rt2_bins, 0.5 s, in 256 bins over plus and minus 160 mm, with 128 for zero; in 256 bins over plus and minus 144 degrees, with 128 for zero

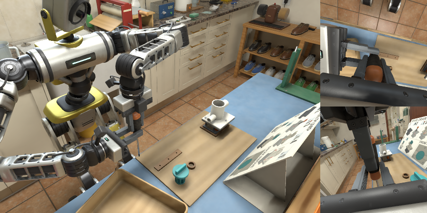R 422 -3 989, 0 100 -6, 100 0 1, 29. L 422 0 1012, 0 0 -100, 0 100 0, 29. Base. Camera 881 -318 1494, -59 55 -60, 69 73 -1

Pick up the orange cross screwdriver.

0 128 128 128 128 128 128 104 128 128 128 128 128 128 211 128 128 128
